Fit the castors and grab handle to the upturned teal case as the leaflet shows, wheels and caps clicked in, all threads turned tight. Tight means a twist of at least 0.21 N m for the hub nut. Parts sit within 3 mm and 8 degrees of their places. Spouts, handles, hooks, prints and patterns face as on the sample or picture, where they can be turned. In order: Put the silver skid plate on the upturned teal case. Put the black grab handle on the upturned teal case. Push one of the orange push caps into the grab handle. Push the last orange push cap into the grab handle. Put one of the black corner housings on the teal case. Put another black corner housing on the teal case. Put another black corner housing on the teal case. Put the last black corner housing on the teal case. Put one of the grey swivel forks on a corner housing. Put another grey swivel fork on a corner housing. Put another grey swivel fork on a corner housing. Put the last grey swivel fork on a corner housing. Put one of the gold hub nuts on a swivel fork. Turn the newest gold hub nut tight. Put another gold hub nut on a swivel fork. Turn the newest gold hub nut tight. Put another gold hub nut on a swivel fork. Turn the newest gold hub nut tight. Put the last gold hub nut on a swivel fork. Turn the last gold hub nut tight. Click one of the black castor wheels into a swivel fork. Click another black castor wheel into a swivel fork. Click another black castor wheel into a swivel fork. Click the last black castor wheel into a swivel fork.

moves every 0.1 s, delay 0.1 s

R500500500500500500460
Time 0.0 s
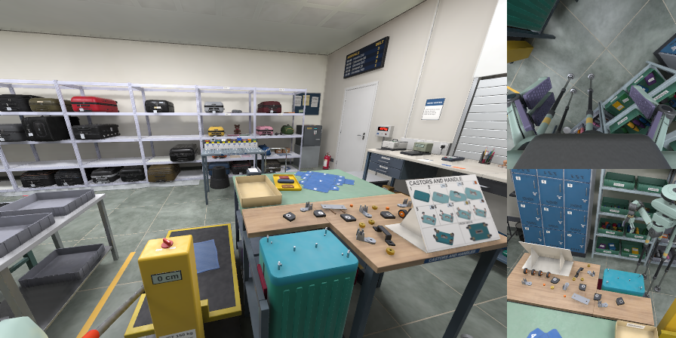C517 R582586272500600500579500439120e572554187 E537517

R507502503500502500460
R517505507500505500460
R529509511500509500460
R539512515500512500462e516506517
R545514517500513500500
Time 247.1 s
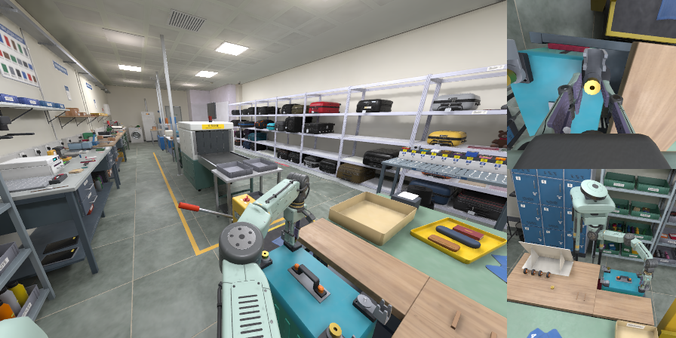C517 R542623402500600500572500570032e493573328 E537517

R501500500500442500500e500495498
R501500500500442500500
R500499500500441500500
R500500500500447500483e500497499
R499500500500466500500
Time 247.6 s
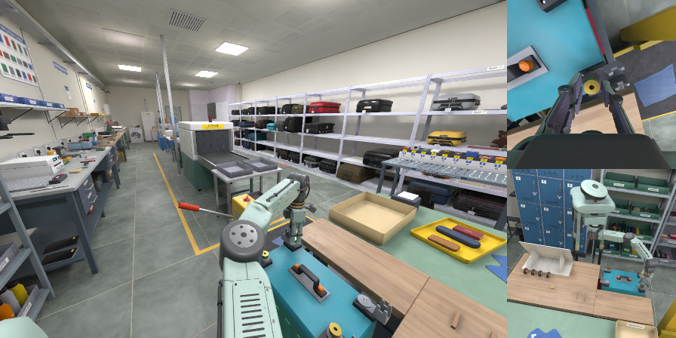C517 R542623402500600500477500597032e493572327 E537517

R500500501500490500500
R500500500500521500500
R500500500500545500500e500502500
R500500500500556500500
R500500500500559500500
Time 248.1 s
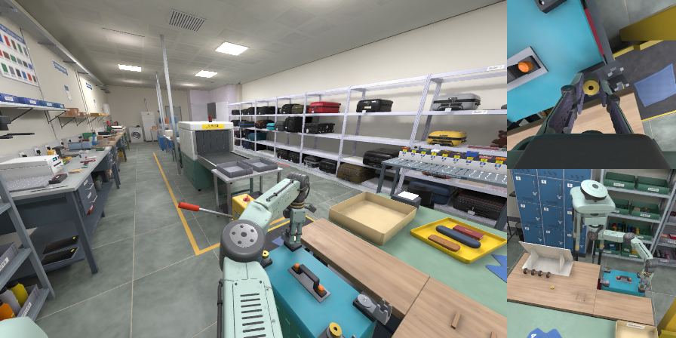C517 R542623403500600500487500599026e493571327 E537517

R500500500500558500500e500502501
R500500500500559500500
R500500500500558500500
R500500500500554500510e500502501
R499500500500534500507
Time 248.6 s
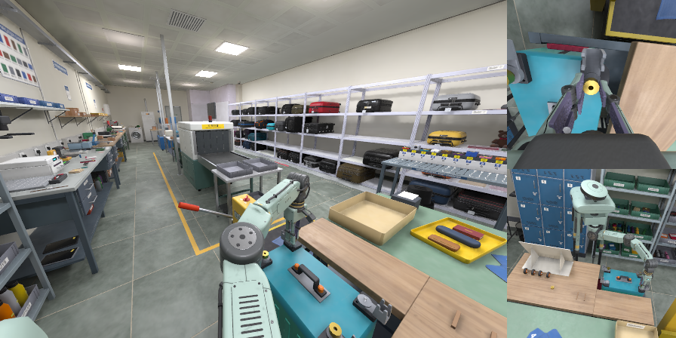C517 R542623403500600500585500553025e493573328 E537517

R499500499500509500500
R499500499500479500500
R500500500500455500500
R500500500500444500500e501496499
R501500500500441500500
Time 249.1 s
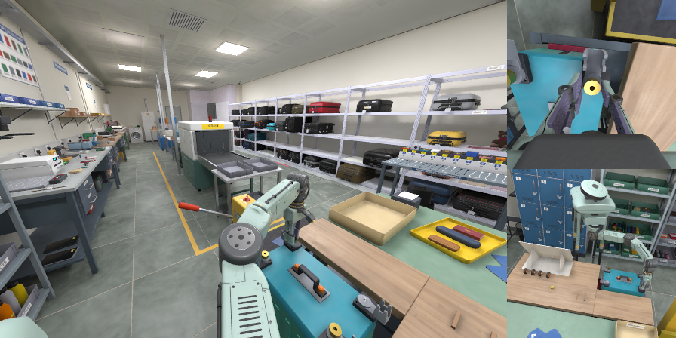C517 R542623402500600500572500569032e492573328 E537517

R501500500500441500500e502493499
R501500500500441500500
R500500500500442500500
R500500500500446500500
R500500500500465500500e500497499
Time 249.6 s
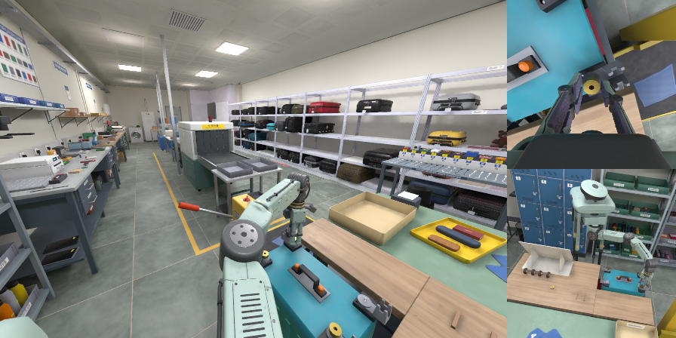C517 R542623402500600500478500598032e493571327 E537517

hold
hold
hold
R500500501500501500483
R499500501500505500500
R500500501500524500500
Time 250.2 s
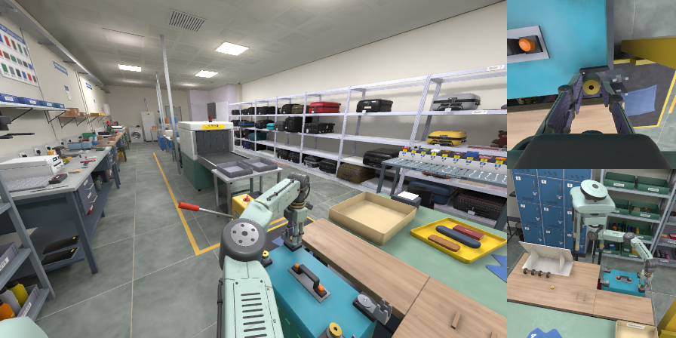C517 R542623403500600500458500591031e493570327 E537517

R500500500500544500500
R500500500500556500500e499502500
R500500500500558500500
R500500500500558500500
R500500500500558500500e500503501
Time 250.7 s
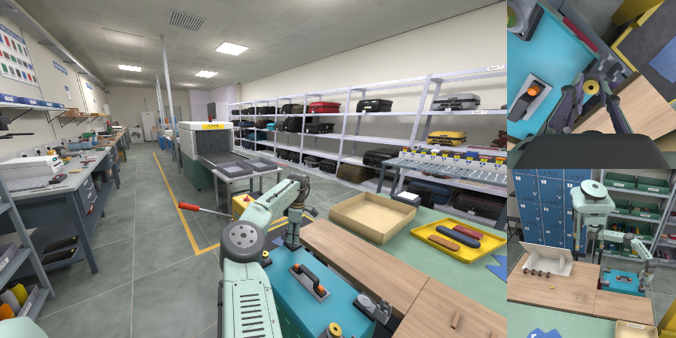C517 R542623403500600500538500593025e493572327 E537517

R500500500500559500500
R500500500500554500510
R499500500500534500507e499500500
R498500500500509500500
R499500499500479500500
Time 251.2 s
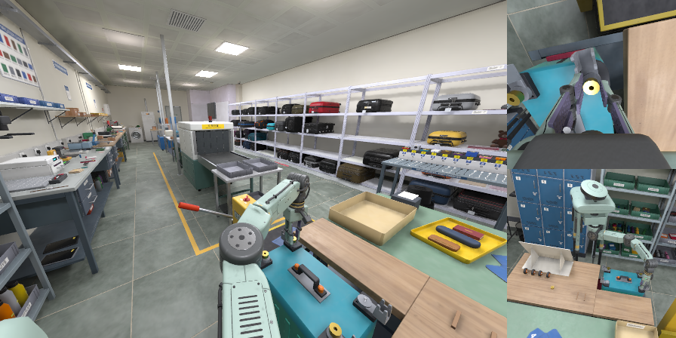C517 R542623403500600500594500535032e493574328 E537517

R500501499500455500500
R501501500500443500500e501496499
R501500500500442500500
R501499500500441500500
R500500500500442500500e501495499
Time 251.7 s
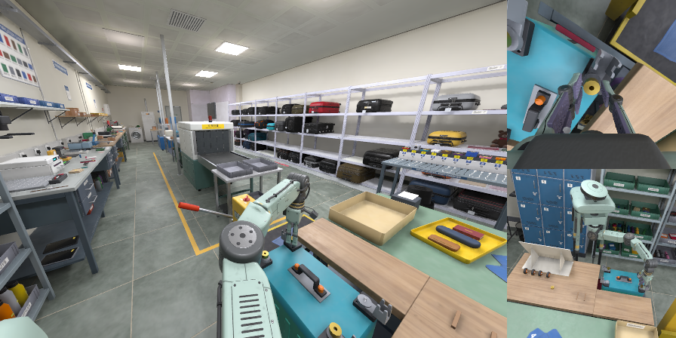C517 R542623402500600500547500588032e493572327 E537517

R500500500500442500500
R500499500500446500483
R500500500500464500500
R500501501500491500500
R500500501500522500500e501500500
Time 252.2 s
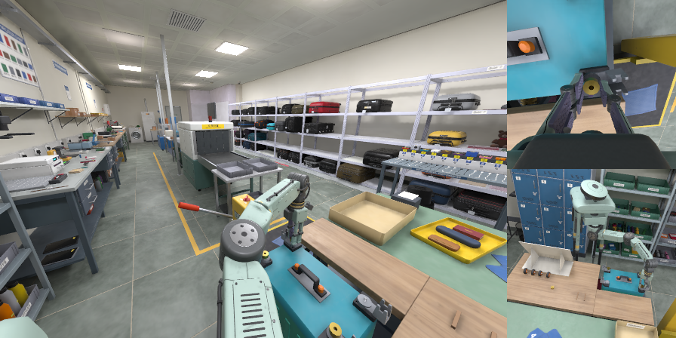C517 R542623403500600500458500591026e493571327 E537517

R500500500500545500500
R500500500500556500500e500502501
R500500500500558500500
R500500500500557500500
R500500500500558500500e499504501
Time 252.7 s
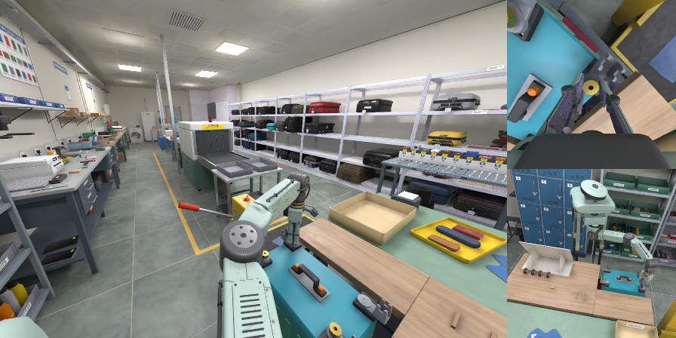C517 R542623403500600500537500593025e493572327 E537517

R500500500500559500500
R500500500500554500510e501500501
R499500500500535500507
R499500500500510500500
R499500499500479500500
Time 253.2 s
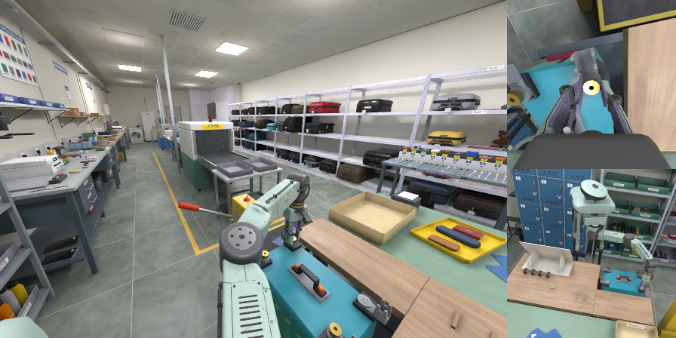C517 R542623403500600500594500535032e493573328 E537517

R500500499500455500500
R500500499500444500500e501495500
R501501500500442500500
R501500500500442500500
R501500500500441500500e501496499
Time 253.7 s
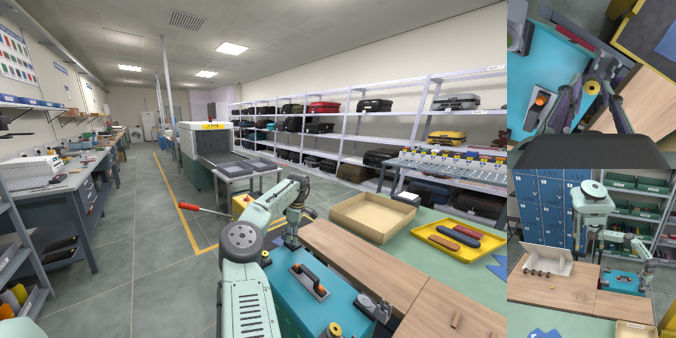C517 R542623402500600500538500593032e493572327 E537517

R500500500500442500500
R500499500500445500483
R500500501500464500500
R500500501500490500500e501497499
R500500500500522500500
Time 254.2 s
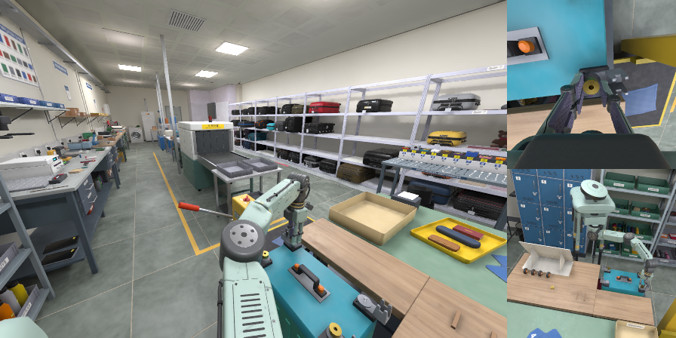C517 R542623403500600500458500591026e493571327 E537517

R500500500500545500500
R500500500500556500500e499504501
R500500500500558500500
R500500500500559500500e499502500
R500500500500558500500
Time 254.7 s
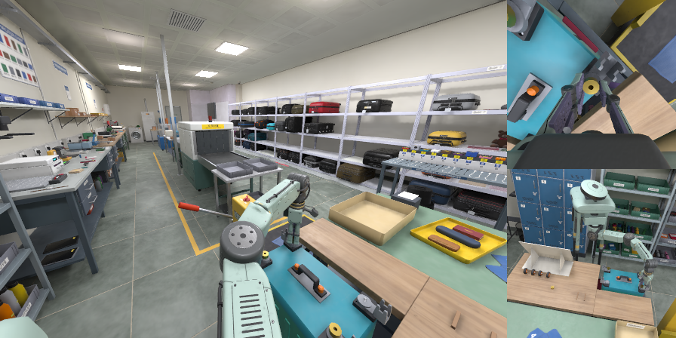C517 R543624403500600500538500592025e493572327 E537517

R500500500500559500500e501501501
R500500500500554500510
R499500500500535500507
R498500500500509500500
R499501500500479500500
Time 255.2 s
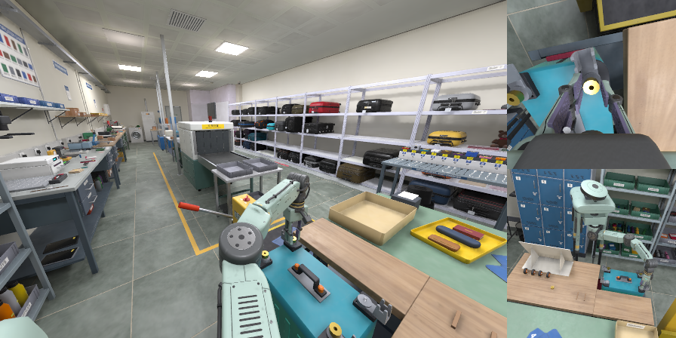C517 R542623402500600500593500537031e493573328 E537517

R500500499500456500500e501497501
R501500499499444500500
R501500500500442500500e501495499
R501501500500442500500
R500500500500441500500e501494499
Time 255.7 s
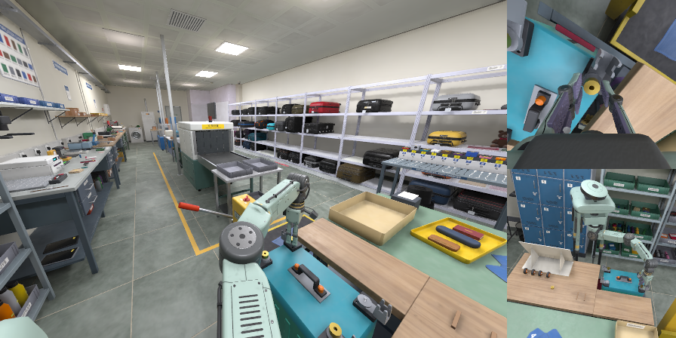C517 R542624402500600500538500593032e493573327 E537517

R500500500500442500500
R500499500500445500500
R500500500500464500500
R500500500500486500500
hold
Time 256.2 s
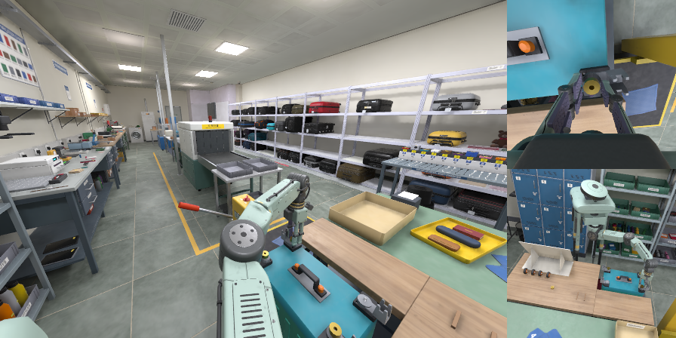C517 R542623402500600500458500591032e493571327 E537517

hold
R500500501500501500483
R499500501500505500500
R500500501500524500500e501499500
R500500500500545500500
R500500500500556500500
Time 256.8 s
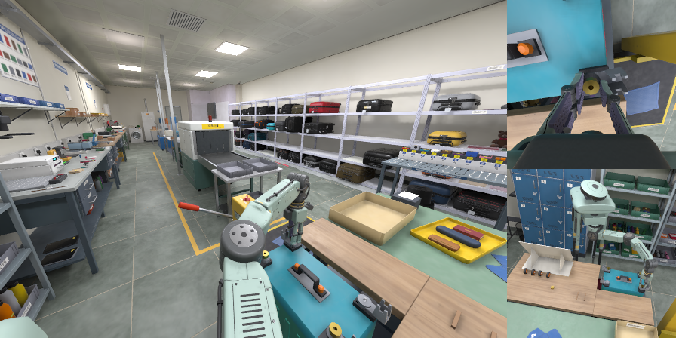C517 R542623403500600500469500595026e493571327 E537517

R500500500500558500500e499503500
R500500500500557500500
R500500500500558500500e500501500
R500500500500559500500
R500500500500555500510
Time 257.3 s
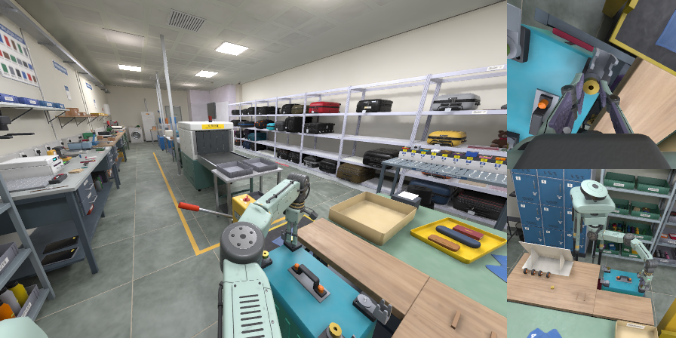C517 R542624402500600500564500577025e493573328 E537517

R499500500500535500507
R499500500500509500500
R499500499500479500500e499495499
R500500499500456500500
R500500500500444500500
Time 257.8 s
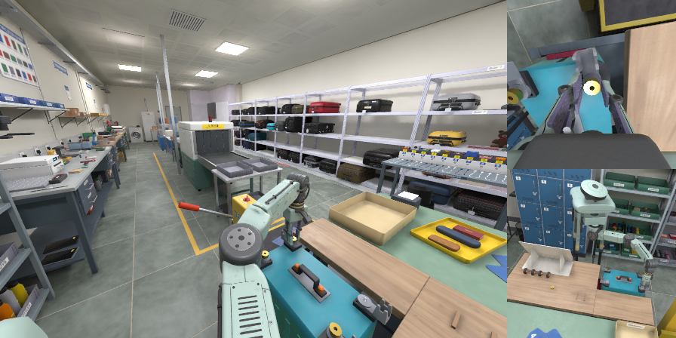C517 R542624402500600500589500546032e493573328 E537517

R501500500500442500500e501496499
R501500500500441500500
R501499500500442500500
R500500500500442500500e500496499
R500500500500446500483
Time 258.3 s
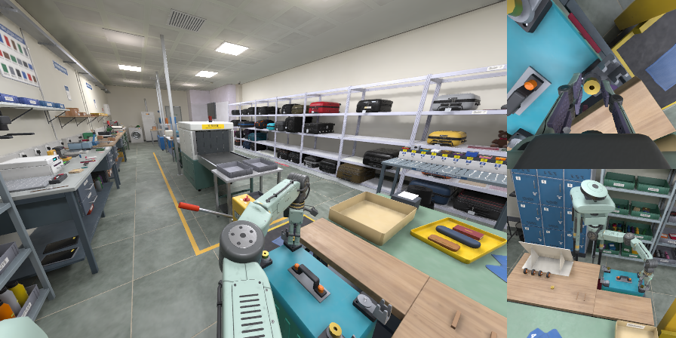C517 R542624402500600500517500598032e493572327 E537517

R500500500500466500500
R500500501500492500500
R500501501500522500500
R500501501500544500500e501501500
R500501500500556500500
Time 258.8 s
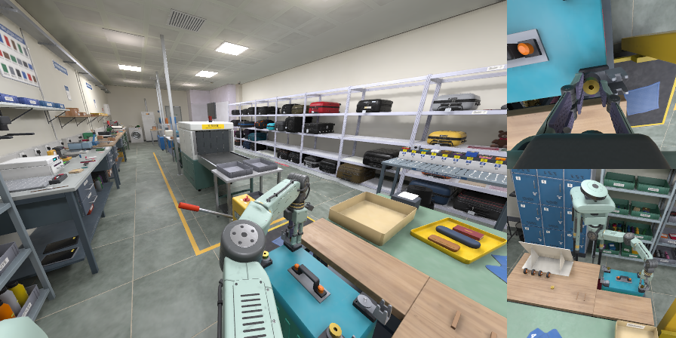C517 R542624403500600500469500595026e493572327 E537517

R500501500500559500500
R500501500500558500500e499503501
R500501501500559500500
R500501501500559500500
R500501501500554500510e500502500
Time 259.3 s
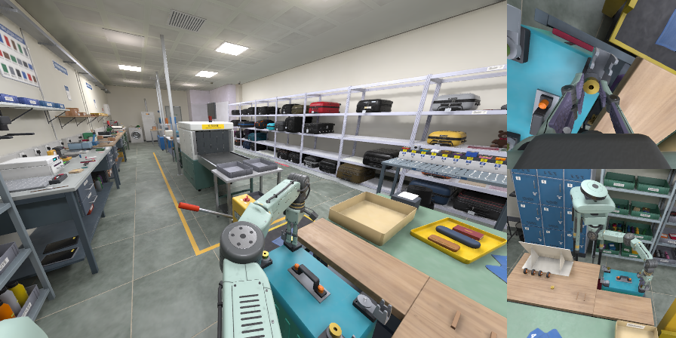C517 R543624402500600500565500576025e493573328 E537517

R499501500500534500507
R499500500500510500500
R499500500500479500500
R500500500500456500500
R500500500500444500500e500496499
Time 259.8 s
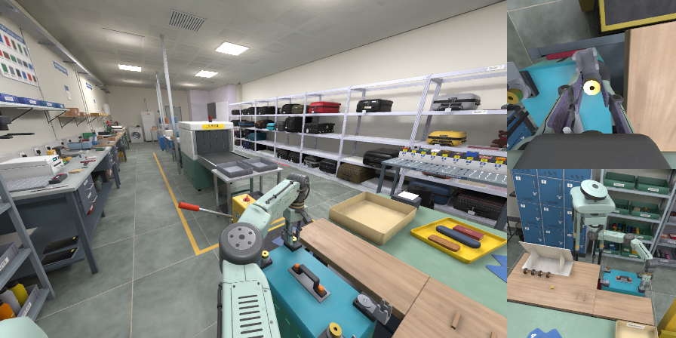C517 R542624402500600500589500546032e493573328 E537517

R501500500500442500500
R501499499500443500500
R501500499500441500500e500496499
R500500500500442500500
R500500501500445500483
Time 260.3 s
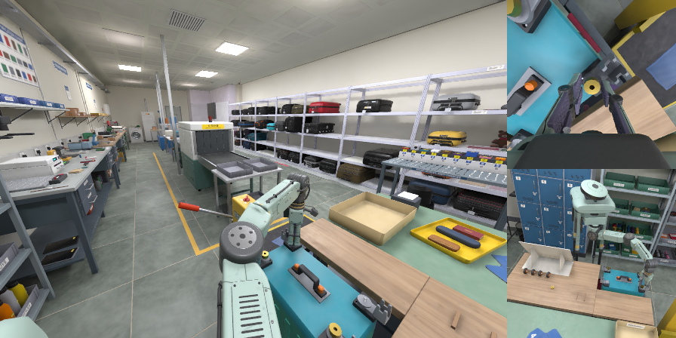C517 R542624402500600500508500600032e493572327 E537517

R500500501500465500500e501497499
R499500501500490500500
R499499501500522500500
R499500500500545500500
R500500500500555500500e500502500
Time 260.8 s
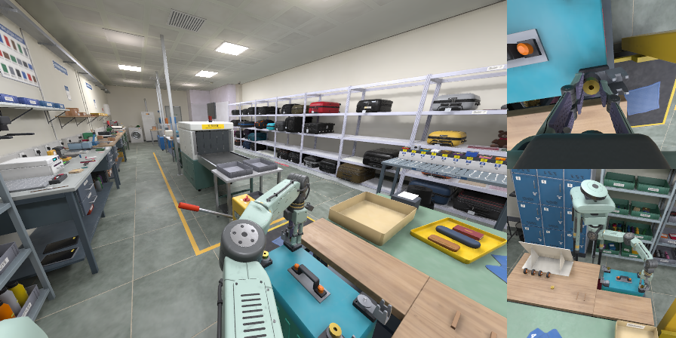C517 R542624403500600500470500595026e493571327 E537517

R500499500500559500500
R500499501500558500500
R499499501500558500500e500501500
R499499501500558500500
R499500501500554500510
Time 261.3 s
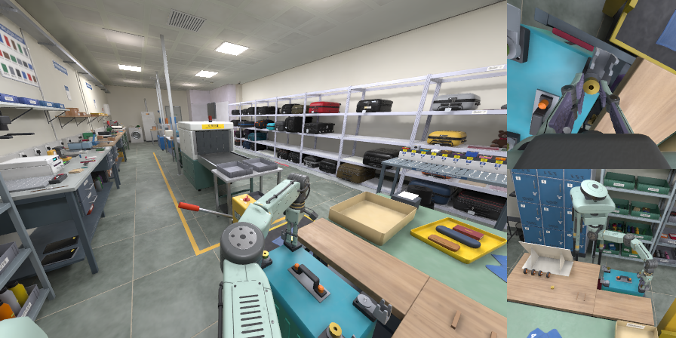C517 R543624402500600500565500576025e493573328 E537517

R499499501500536500507
R499500500500509500500
R500500499500479500500e499496499
R500500499500455500500
R500499500500443500500
